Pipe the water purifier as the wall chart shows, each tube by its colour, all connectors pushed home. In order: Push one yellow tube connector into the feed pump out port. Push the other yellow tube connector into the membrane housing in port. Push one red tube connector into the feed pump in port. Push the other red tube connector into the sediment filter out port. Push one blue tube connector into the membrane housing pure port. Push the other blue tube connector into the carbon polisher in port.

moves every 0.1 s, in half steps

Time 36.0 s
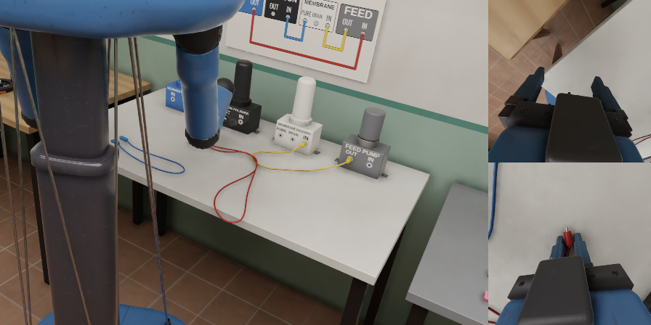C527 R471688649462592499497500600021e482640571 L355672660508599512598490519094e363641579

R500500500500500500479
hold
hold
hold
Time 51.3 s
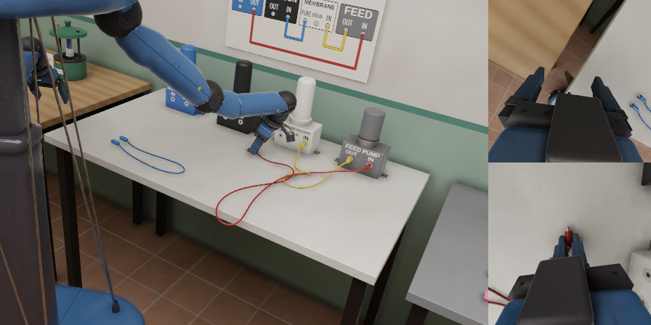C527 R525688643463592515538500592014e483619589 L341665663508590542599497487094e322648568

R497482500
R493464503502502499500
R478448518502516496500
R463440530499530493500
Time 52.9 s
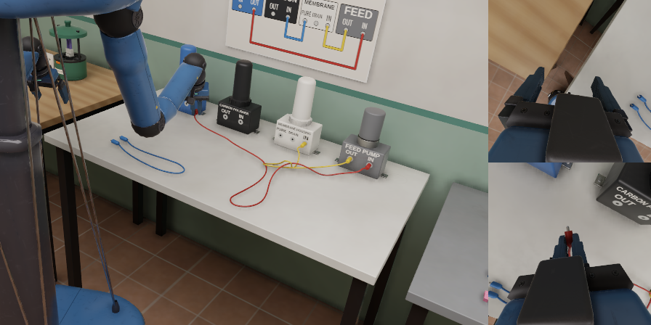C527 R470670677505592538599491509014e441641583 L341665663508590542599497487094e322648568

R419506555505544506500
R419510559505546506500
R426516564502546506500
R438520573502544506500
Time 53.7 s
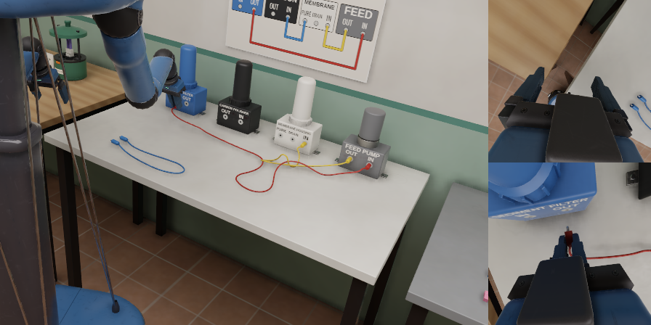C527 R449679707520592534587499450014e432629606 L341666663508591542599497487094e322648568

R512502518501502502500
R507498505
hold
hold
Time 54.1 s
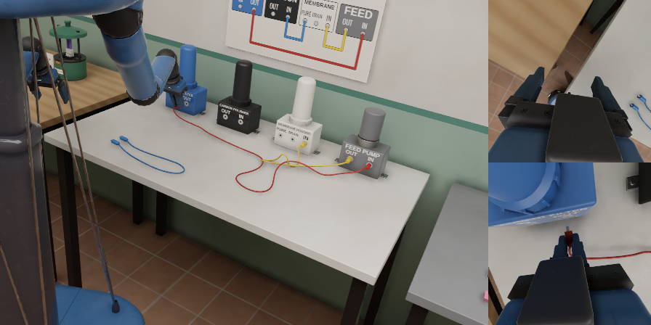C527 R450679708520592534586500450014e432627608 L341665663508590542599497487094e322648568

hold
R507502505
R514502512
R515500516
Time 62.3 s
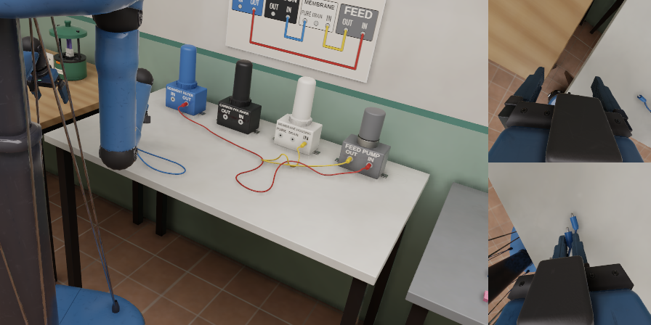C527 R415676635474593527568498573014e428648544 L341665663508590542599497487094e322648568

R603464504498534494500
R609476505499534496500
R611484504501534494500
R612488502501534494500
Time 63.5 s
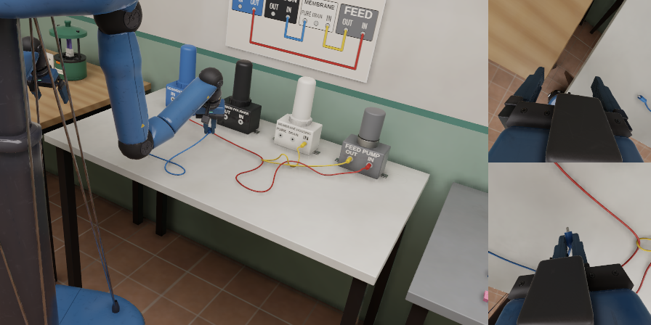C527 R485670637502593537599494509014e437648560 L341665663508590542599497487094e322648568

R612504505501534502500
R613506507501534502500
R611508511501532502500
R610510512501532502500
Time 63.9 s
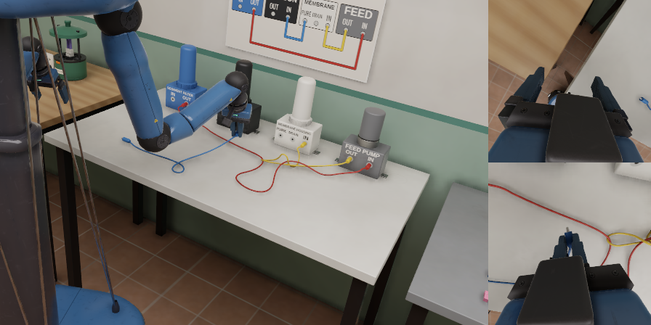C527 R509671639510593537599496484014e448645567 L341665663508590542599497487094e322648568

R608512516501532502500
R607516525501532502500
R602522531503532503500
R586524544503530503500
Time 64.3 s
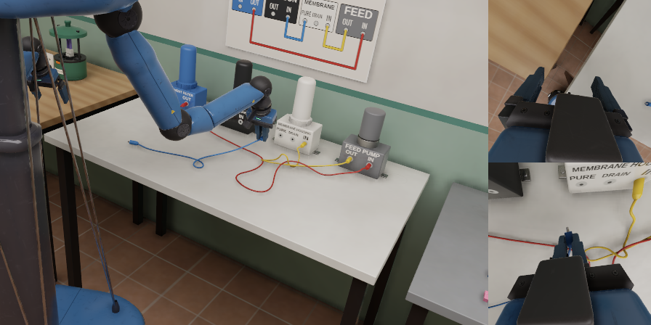C527 R535676645516593534591500458014e462638576 L341665663508590542599497487094e322648568

R570524549501526502500
R545516543500516500500
R522508531
R507502515
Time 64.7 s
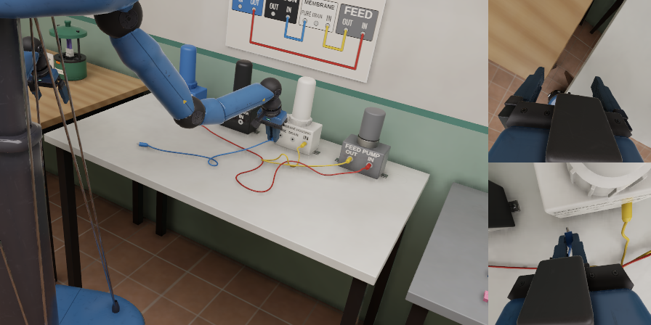C527 R544679653519593533586500450014e470631583 L341666663508591542599497487094e322648568

hold
R500500500
hold
R501500502
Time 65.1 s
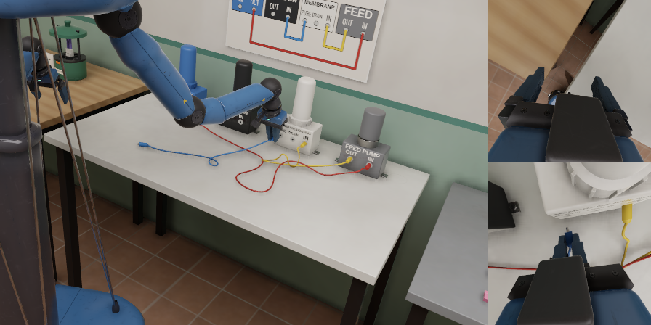C527 R544679653519593533586500450014e470631584 L341665663508590542599497487094e322648568

R509500505
R519502511
R517500515
R513500516
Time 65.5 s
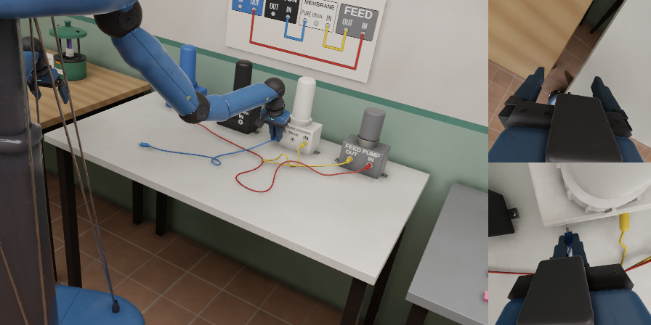C527 R547679656519593533586500450014e473628586 L341665663508590542599497487094e322648568

R511498517
R508498517
R509498518
R512498518
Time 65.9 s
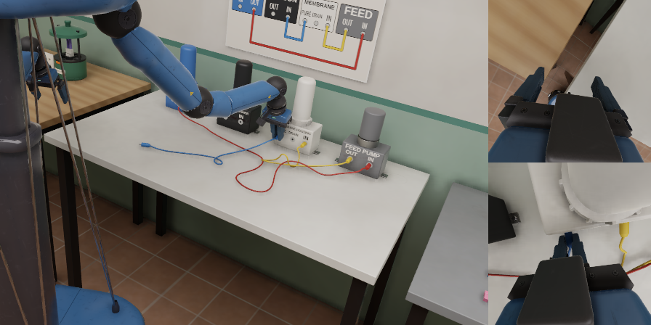C527 R548679658518593532586500450014e476625589 L341665663508590542599497487094e322648568

R512498518
R513498520
hold
hold
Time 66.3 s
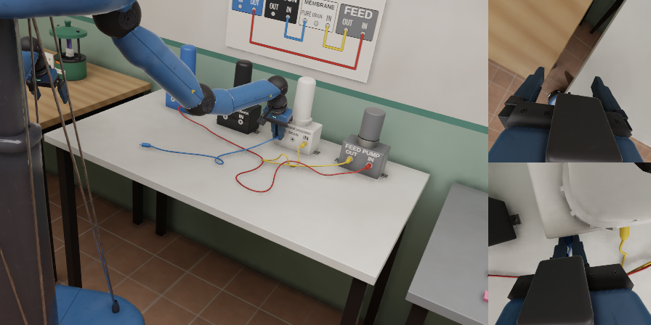C527 R548679659518593531586500450014e477623590 L341665663508590542599497487094e322648568

R504498505
R499498496
hold
R497498497
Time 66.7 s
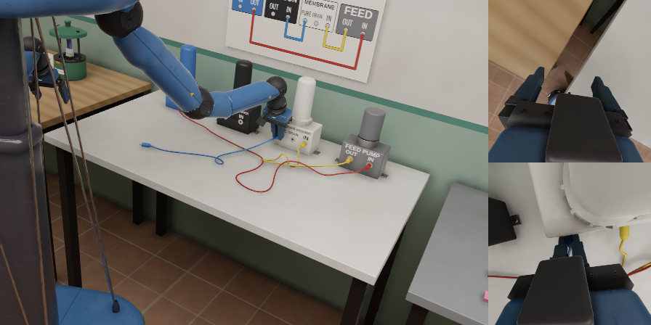C527 R548679659519593533586500450014e475625589 L341666663508591542599497487094e322648569

hold
hold
R499498498500500500517
hold
R500498500
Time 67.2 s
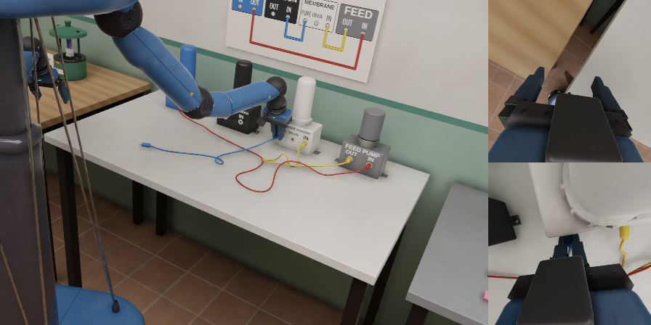C527 R548679659519593533586500450014e475625589 L341666663508591542599497487094e322648568

hold
hold
R500498500
R497488497
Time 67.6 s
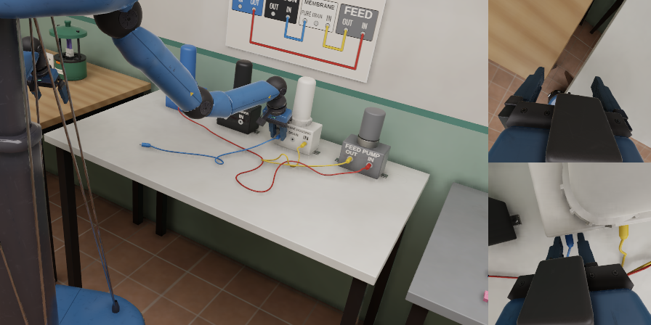C527 R548678659519593533586500450031e475625589 L341665663508590542599497487094e322648568

R495476491500498497500
R492472483496482488500
R491472479489466480500
R490474478487460477500
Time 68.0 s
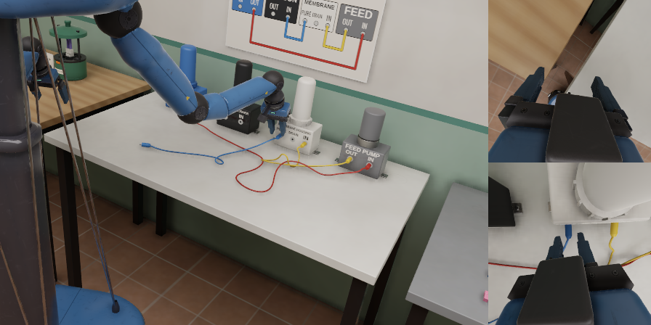C527 R547672655523592532593488465031e472628586 L341665663508590542599497487094e322648568

R487478474484460477500
R487480474484460477500
R487482474484460477500
R487484474484462480500
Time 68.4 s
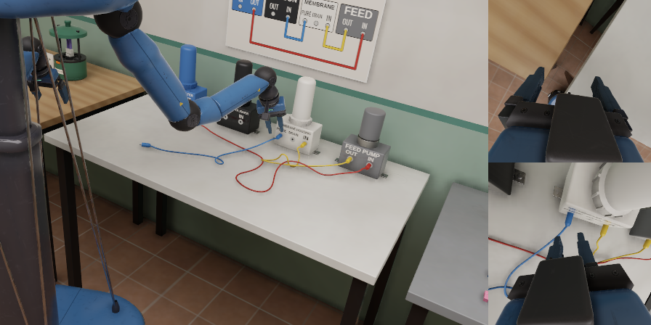C527 R544668649530591529595469497031e467633582 L341666663508591542599497487094e322648568

R488486476485468484500
R488486479490480490500
R491490482
R495494491
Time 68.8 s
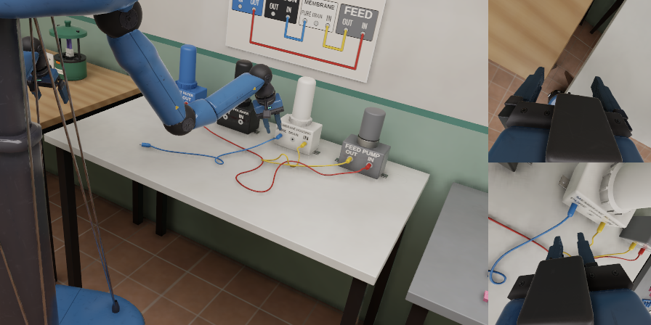C527 R542665645532591527592463511031e464636580 L341665663508590542599497487094e322648568

hold
hold
hold
R500494500 L500496500
R500480500e500482500 L500482500e500482500
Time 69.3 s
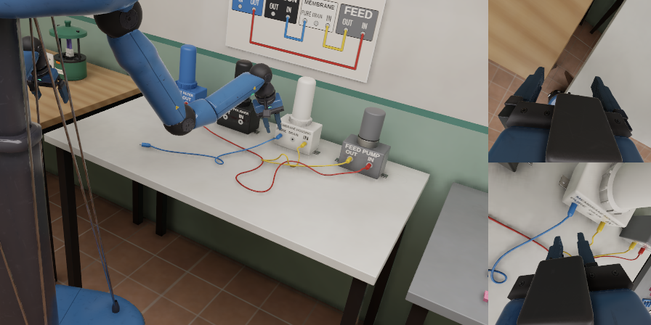C527 R542665645532591527593464511031e464636580 L341665663508591542599497487094e322648569

R500464500e500464500 L500464500e500464500
R499454498e500456500 L500452500e501456502
R499452498e501458502 L499450498e501458504
R500452500e501458502 L500452500e501460504
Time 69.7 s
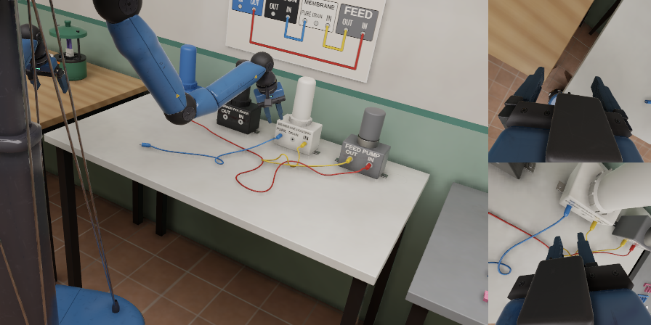C527 R541654645532591527593464511031e464627580 L341654663508590542599497487094e322640569

R500460500e500460500 L500462500e500460500
R500476500e497466497 L500478500e499464493
hold
hold
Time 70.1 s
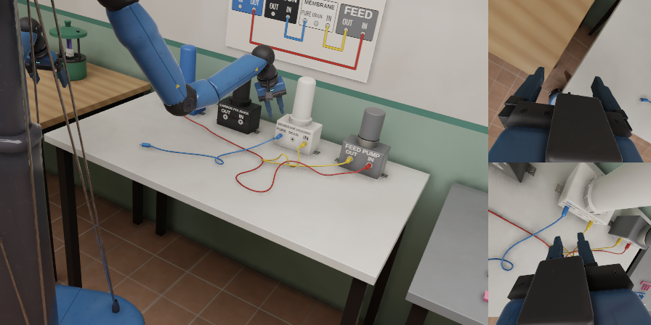C527 R541650645532591527593464511031e464620580 L341650663508591542599497487094e322633568

hold
hold
hold
R483500498500494500500
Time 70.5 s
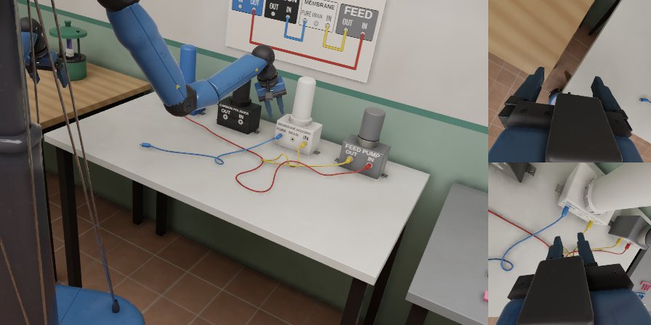C527 R541650645532591527592464511031e464620580 L341650663508591542599497487094e322633568

R462504497503486500500
R431510497503474500500
R405514494503466500500
R397514493503462500500
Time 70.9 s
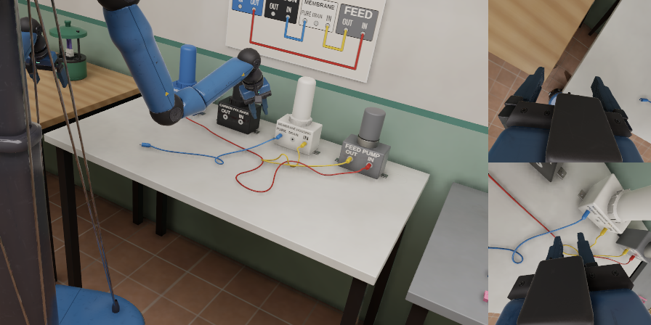C527 R524653644526590535588463530031e455626574 L341650663508591542599497487094e322633568

R397516493501462502500
R394518493497462503500
R396518491497462503500
R396518491495460504500
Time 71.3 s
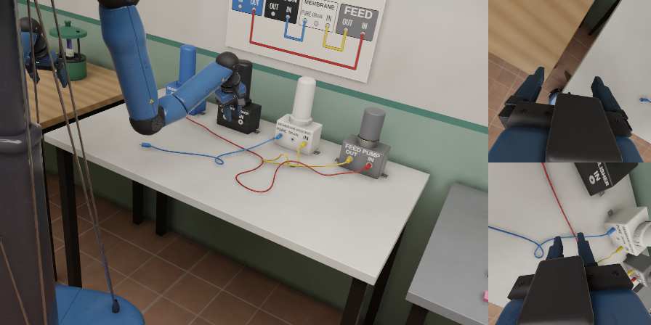C527 R501656642514591540576465554031e443631565 L341650663508591542599497487094e322633568

R396520491494460505500
R394522490492462506500
R394522490489462506500
R395522487488460507500
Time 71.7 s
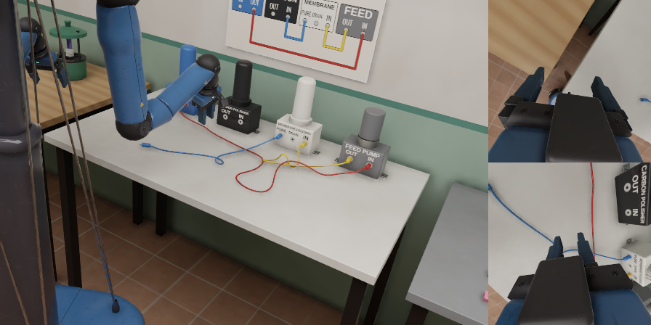C527 R478661640499594535558472577031e435633559 L341650663508590542599497487094e322633568

R395524487488460510500
R396526489487458513500
R398528487484458515500
R396530486484458518500
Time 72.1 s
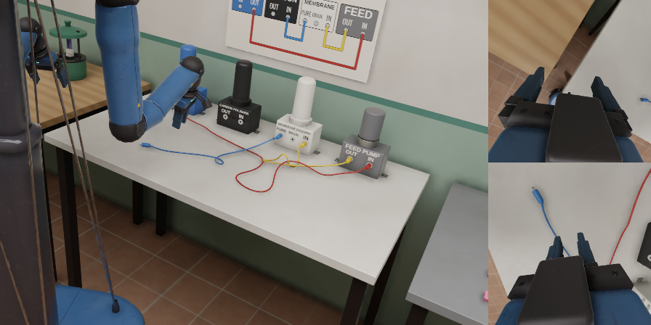C527 R455667637481596522533485593031e432633556 L341650663508590542599497487094e322633568

R399534486482460519500
R410540487482462519500
R426542490485466520500
R452536495492480512500
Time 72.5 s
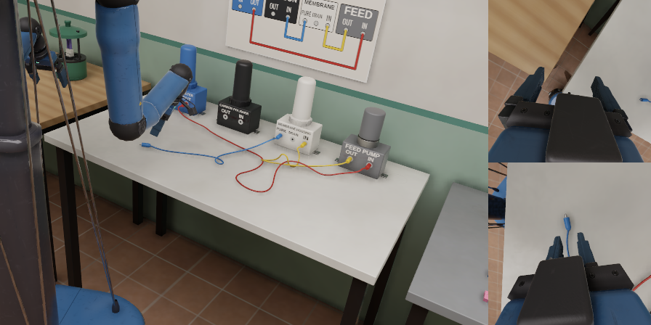C527 R437676635465594503507500600031e431633558 L341650663508590542599497487094e322633568

R476526499
R490514498
hold
hold
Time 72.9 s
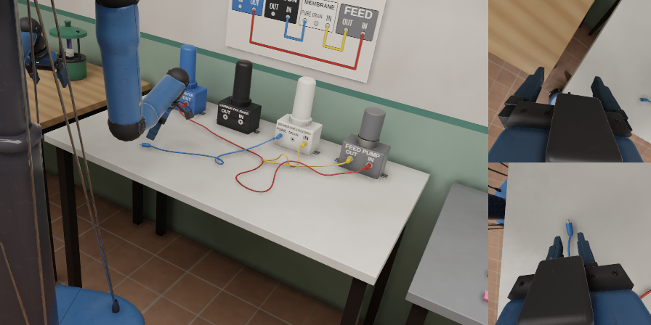C527 R435678634464593502507500600031e431633558 L341650663508590542599497487094e322633568

hold
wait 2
R496510501498502501500
R491522502498504501500
R486534501501506502500
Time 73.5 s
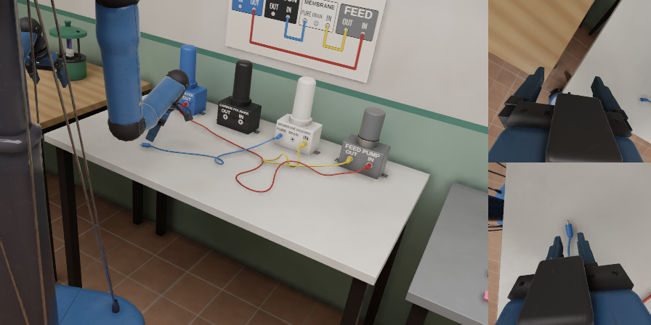C527 R434681635464593502508501600031e431633558 L341650663508590542599497487094e322633568

R484540500
R487532500500502500500
R493520501
R497508503
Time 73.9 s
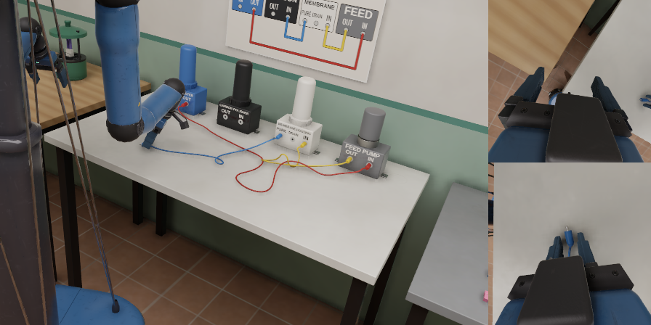C527 R431688635463593503510501599031e430633556 L341650663508590542599497487094e322633568

R500502500
hold
hold
R500498500500502500469
hold
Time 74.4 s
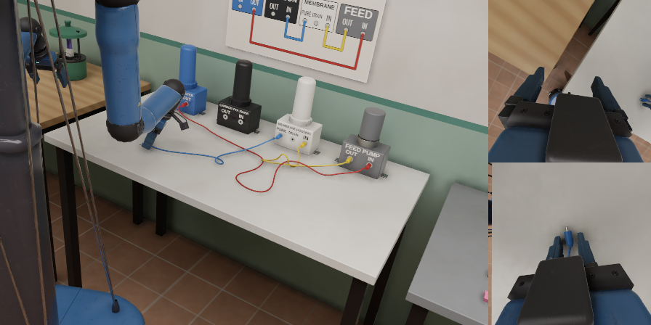C527 R431688635464593503510500599031e430633556 L341650663508590542599497487094e322633568

hold
hold
hold
hold
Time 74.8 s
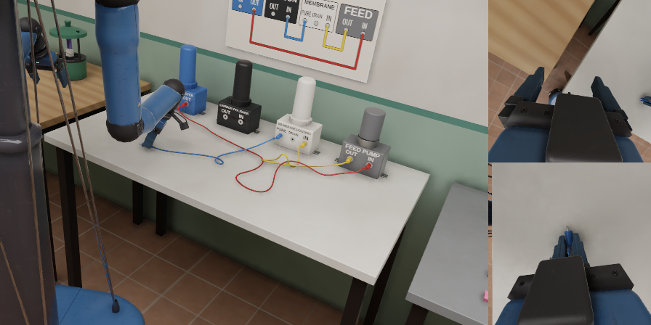C527 R431688635464593504511500599014e430633556 L341650663508590542599497487094e322633568

hold
hold
R500484500
R504464502502502499500
R520446509502522493500
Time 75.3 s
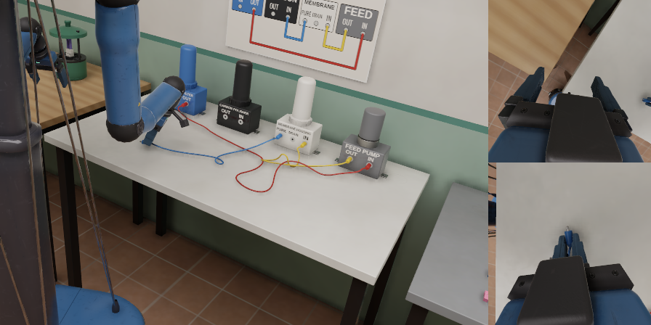C527 R432684635464593505512500599014e430633556 L341650663508590542599497487094e322633568

R538438518503542488500
R554446526504552486500
R568458530506558488500
R578470533507560489500
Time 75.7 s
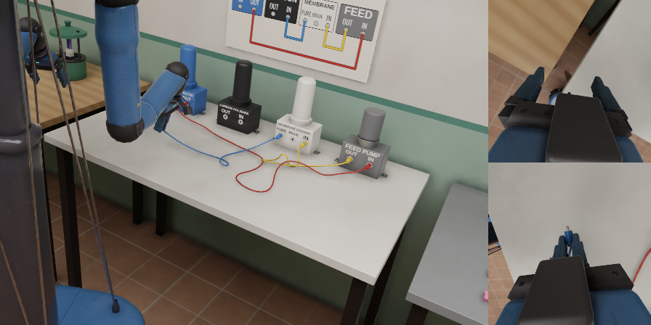C527 R443673640477596519547494588014e430633556 L341650663508590542599497487094e322633568

R583482533507560492500
R586490534506560495500
R586492534506560498500
R585496532507560499500
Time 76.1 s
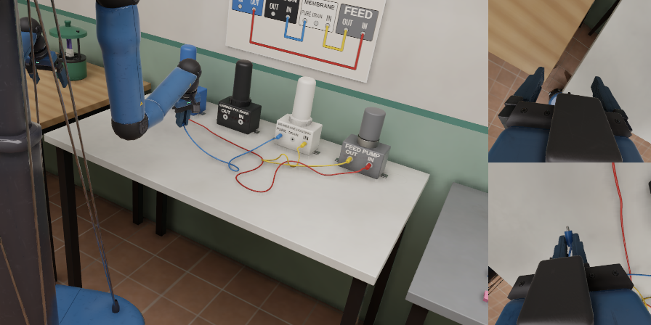C527 R462670648492595530581489557014e433633560 L341650663508590542599497487094e322633568

R586500531507560502500
R586504534507558502500
R586506536507558505500
R583510539505560506500
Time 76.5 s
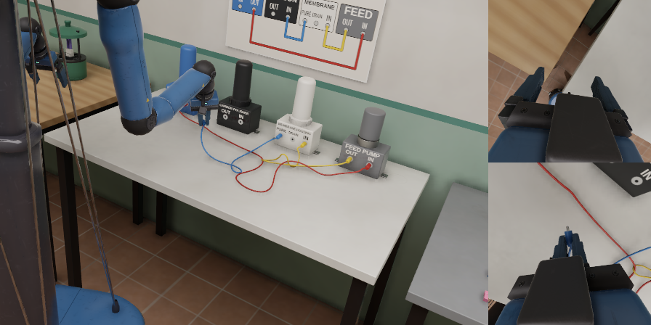C527 R479670654503593535597489521014e438631567 L341650663508590542599497487094e322633568

R579514541505560506500
R574518548505560509500
R568522550505558509500
R558524553503554507500
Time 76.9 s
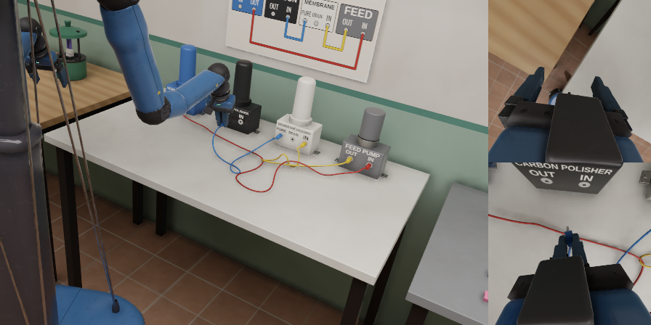C527 R498675665514593535595497469014e446627578 L341650663508590542599497487094e322633568

R545522553501546507500
R529514543500526503500
R517508527500508500500
R506502513
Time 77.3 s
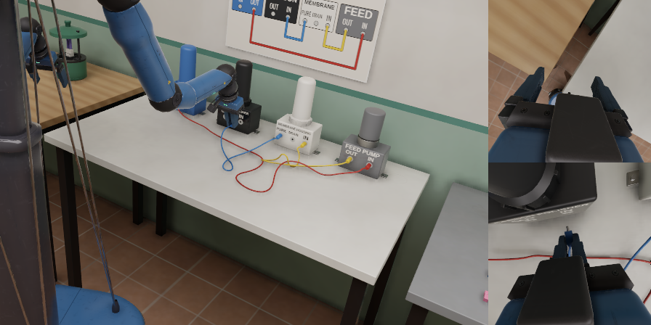C527 R506678675519593531586500449014e452621588 L341650663508591542599497487094e322633568

L499498498
hold
R499500498
R501502502
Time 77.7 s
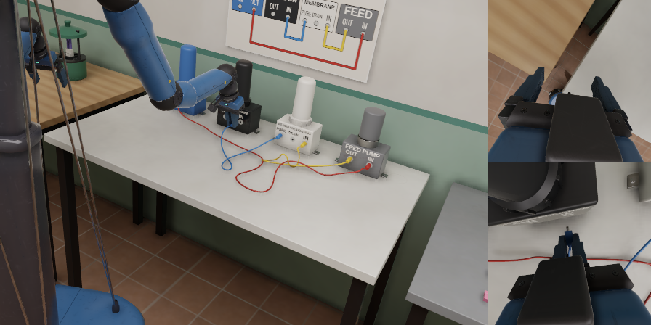C527 R506678675519593531586500449014e452621589 L341650663508590542599497487094e322633568

R509502505
R515502509
R516500513
R513500516
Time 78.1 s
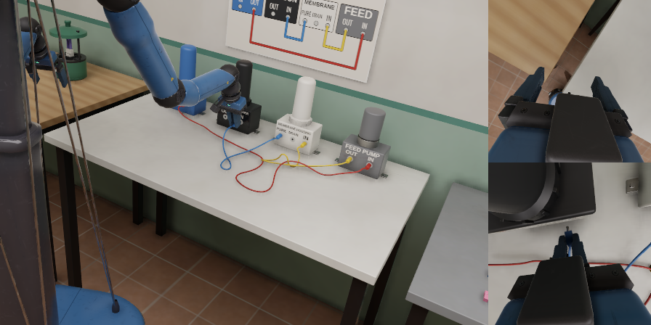C527 R508679677519593531586500450014e455619591 L341650663508590542599497487094e322633568

R511498517
R511498517
R510498515
R511496517
